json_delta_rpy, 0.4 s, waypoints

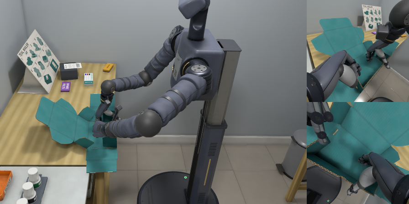R 435 -46 842, -50 -1 -86, 86 3 -50, 95, tips 15 -14 122, 20 96 126, 4 97 125, -13 95 122, -28 96 107. L 449 83 903, -27 -61 -75, -91 40 0, 0, tips 21 -44 81, 17 -50 125, 6 -43 74, -10 -40 66, -23 -39 60. Base. Camera 396 1326 1880, -11 -83 -54, -99 9 7

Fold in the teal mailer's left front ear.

{"right": {"position": {"x": -2.6, "y": -1.0, "z": -7.4}, "rotation": {"roll": -0.4, "pitch": 0.8, "yaw": 0.0}, "grip": 0.84, "thumb": {"thumb_x": 0.7, "thumb_y": 7.8, "thumb_z": 2.3}, "index": {"index_x": 0.2, "index_y": -0.4, "index_z": 0.1}, "middle": {"middle_x": 0.0, "middle_y": -0.2, "middle_z": 0.0}, "ring": {"ring_x": 0.0, "ring_y": -0.2, "ring_z": 0.0}, "little": {"little_x": 0.1, "little_y": 0.0, "little_z": 0.4}}, "left": {"position": {"x": 43.7, "y": 39.7, "z": 33.6}, "rotation": {"roll": -10.1, "pitch": 8.1, "yaw": 10.7}, "thumb": {"thumb_x": -0.4, "thumb_y": -0.3, "thumb_z": 0.5}, "index": {"index_x": 0.0, "index_y": 1.3, "index_z": -0.1}, "middle": {"middle_x": -0.3, "middle_y": 0.3, "middle_z": -0.3}, "ring": {"ring_x": 0.0, "ring_y": 0.1, "ring_z": -0.3}, "little": {"little_x": 0.0, "little_y": 0.4, "little_z": 0.1}}}
